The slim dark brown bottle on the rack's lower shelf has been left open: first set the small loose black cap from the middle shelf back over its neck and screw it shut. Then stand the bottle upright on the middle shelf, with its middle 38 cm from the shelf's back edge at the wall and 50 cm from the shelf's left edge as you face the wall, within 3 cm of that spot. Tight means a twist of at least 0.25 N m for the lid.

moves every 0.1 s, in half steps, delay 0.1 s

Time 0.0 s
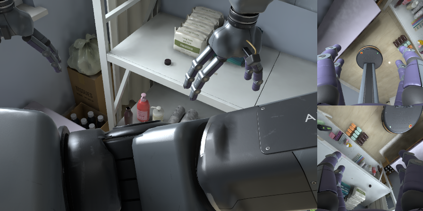C546 R545613382500600500403500474151t522413676i522587676m478587676r478413676e568523281 L409624404500600500597500526151t522588676i522412676m478412676r478588676e329572335

hold
R500502500 L500502500
R500508500e500508500 L500508500e500508500
R500516500e500516500 L500516500e500516500
R500522500e500524500 L500522500e500524500
R500528500e500530500 L500528500e500530500
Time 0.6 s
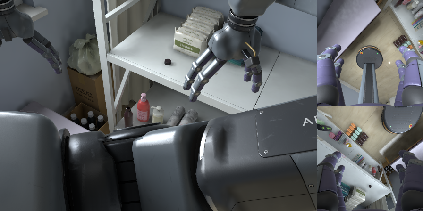C546 R545617382500600500403500474151t522413676i522587676m478587676r478413676e568526281 L409627404500600500597500526151t522588676i522412676m478412676r478588676e329575335

R500536500e500536500 L500538500e500536500
R500544500e500540500 L500544500e500540500
R498550499e502542501 L498548499e498544499
R498546499e502540501 L498546499e498544499
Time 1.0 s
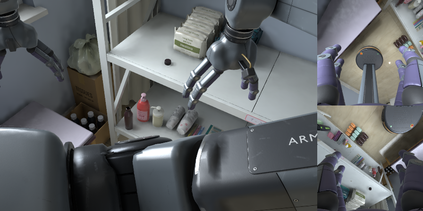C546 R545626382500600500403500474151t522413676i522587676m478587676r478413676e568535281 L409637404500600500597500526151t522588676i522412676m478412676r478588676e329584335

R500538500e500538500 L500540500e500540500
R500536500e500538500 L500536500e500538500
R500538500e500538500 L500538500e500538500
R500540500e500538500 L500540500e500538500
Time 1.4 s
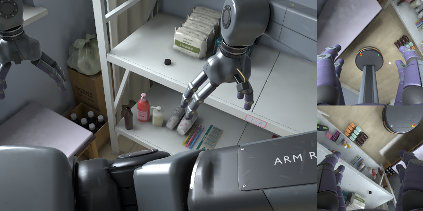C546 R545635382500600500403500474151t522413676i522587676m478587676r478413676e568543282 L409646404500600500597500526151t522588676i522412676m478412676r478588676e329593335

R500538500e498540499 L500538500e500538500
R500538500e498542499 L500538500e500540500
R500540500e501544498 L498542499e500544500
R500542500e500542500 L500544497e500544500
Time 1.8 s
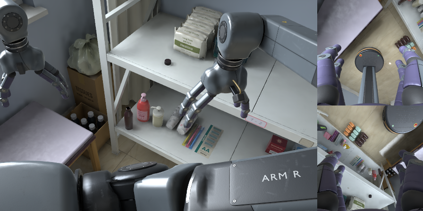C546 R545644382500600500403500474151t522413676i522587676m478587676r478413676e568553281 L409655404500600500597500526151t522588676i522412676m478412676r478588676e329602335

R500540500e500542500 L500540500e500542500
R498542499e500542500 L500540500e500542500
R498540499e500542500 L500540500e500540500
R501542498e500542500 L500542500e500542500
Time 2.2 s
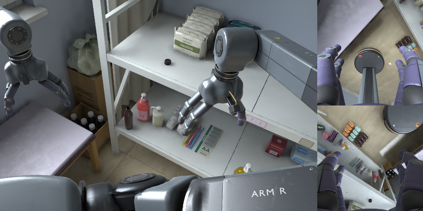C546 R545654382500600500403500474151t522413676i522587676m478587676r478413676e568562281 L409664404500600500597500526151t522588676i522412676m478412676r478588676e329611335

R500540500e500540500 L500540500e500542500
R500538500e500540500 L500540500e500540500
R500540500e500540500 L500540500e500540500
R500540500e500540500 L498540499e500540500
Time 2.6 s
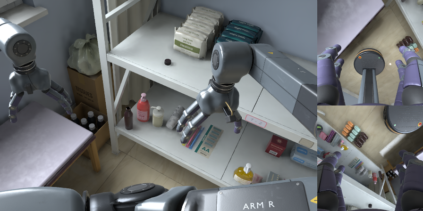C546 R545663382500600500403500474151t522413676i522587676m478587676r478413676e568571281 L409673404500600500597500526151t522588676i522412676m478412676r478588676e329620335

R500542500e500540500 L498540499e500540500
R500538500e500540500 L500538500e500540500
R498538499e500540500 L500540500e500540500
R498540499e500540500 L500540500e500540500
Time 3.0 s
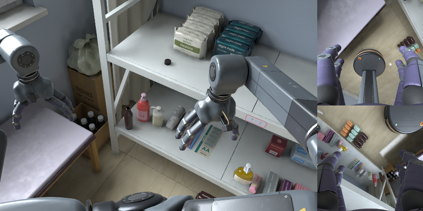C546 R545671382500600500403500474151t522413676i522587676m478587676r478413676e568580281 L409682404500600500597500526151t522588676i522412676m478412676r478588676e329629335

R500540500e500540500 L500540500e500540500
R500538500e500540500 L500538500e500538500
R500538500e500540500 L500538500e500538500
R500540500e500540500 L500540500e500540500
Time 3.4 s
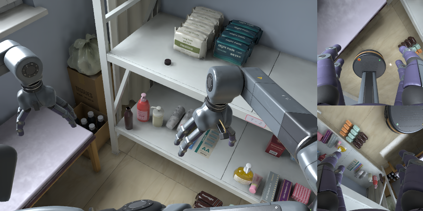C546 R545679382500600500403500474151t522413676i522587676m478587676r478413676e568589281 L409690404500600500597500526151t522588676i522412676m478412676r478588676e329638335

R500540500e500540500 L500542500e500542500
R500538500e500540500 L500540500e500540500
R500538500e500540500 L498538499e500540500
R500538500e498540499 L500536497e500538500
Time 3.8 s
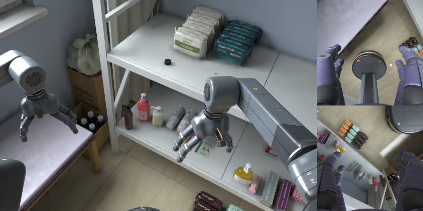C546 R545688382500600500403500474151t522413676i522587676m478587676r478413676e568598281 L409699404500600500597500526151t522588676i522412676m478412676r478588676e329647335

R500532500e498540496 L501532498e500538500
R500524500e498534496 L500524500e502532501
R498516499e500522497 L500516500e500520500
R498508499 L500508500
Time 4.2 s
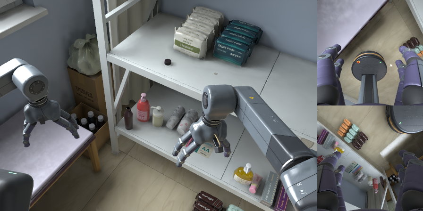C546 R545695382500600500403500474151t522413676i522587676m478587676r478413676e568605281 L409705404500600500597500526151t522588676i522412676m478412676r478588676e329654335

hold
hold
hold
hold
R488510516504500501500t500504500i500496500m500496500r500504500e517522510
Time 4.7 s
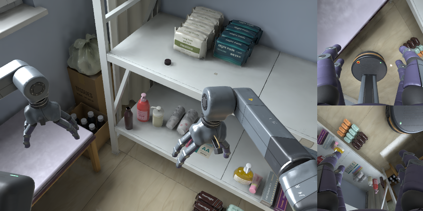C546 R545695382500600500403500474151t522413676i522587676m478587676r478413676e568605281 L409706404500600500597500526151t522588676i522412676m478412676r478588676e329654335

R474522535510500503500t500512500i500488500m500488500r500512500e532542524
R462532554515500503500e531540538
R453540567518500506500t500509499i500489499m500489499r500511499
R447544575521500505500t500506500i500489500m500489500r500511500
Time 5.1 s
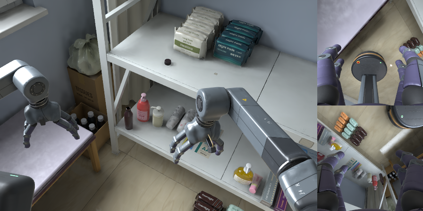C546 R539700391498600508403500474132t522424676i522575676m478575676r478425676e574613289 L409706404500600500597500526151t522588676i522412676m478412676r478588676e329654335

R446544577524500505500t500505500i500489500m500489500r500511500
R446544577524500505500t500506500i500488500m500488500r500512500
R444544576522498507500t500507500i500489500m500489500r500511500
R444544576522498507500t500508500i500488500m500488500r500512500
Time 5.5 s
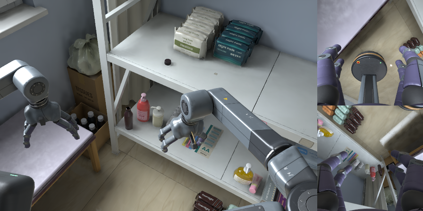C546 R525711411493597525403500474107t522433676i522559676m478559676r478441676e578621304 L409706404500600500597500526151t522588676i522412676m478412676r478588676e329654335

R446544577524500505500t500509500i500488500m500488500r500512500
R446544577525500506500t500509500i500488500m500488500r500512500
R446544577524500508500t500509500i500488500m500488500r500512500
R445544578522500507500t500509500i500488500m500488500r500512500
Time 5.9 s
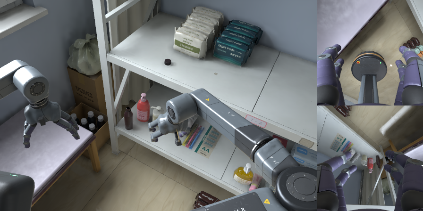C546 R513721428488591541404499474081t522445676i522545676m478545676r478455676e581636318 L409706404500600500597500526151t522588676i522412676m478412676r478588676e329654335

R445544578524500505500t500509500i500488500m500488500r500512500
R446546577524500505500t500512500i500489500m500489500r500511500
R446544577524500505500t500512500i500495500m500495500r500505500
R446544577524500505500t500512500i500496500m500496500r500504500e470614540
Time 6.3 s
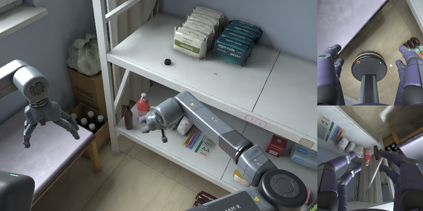C546 R501731446484583554404499473054t522459676i522532676m478532676r478468676e579666329 L409706404500600500597500526151t522588676i522412676m478412676r478588676e329654335

R445544578525500506500t500501500
R445544578525500506500t500505498i500489497m500489497r500511497
R446546577524500505500t500504500i500499500m500499500r500501500
R447546578522500504500i500502500m500502500
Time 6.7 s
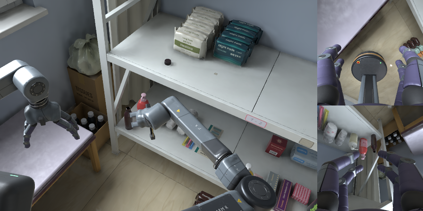C546 R488740464481572567404499473040t522466675i522526675m478526675r478474675e569687337 L409706404500600500597500526151t522588676i522412676m478412676r478588676e329654335

R449550576521500505500t500503501i500505501m500505501r500495501
R454556576516502505500
R461562576513502502500
R468566573512500501500e433544537
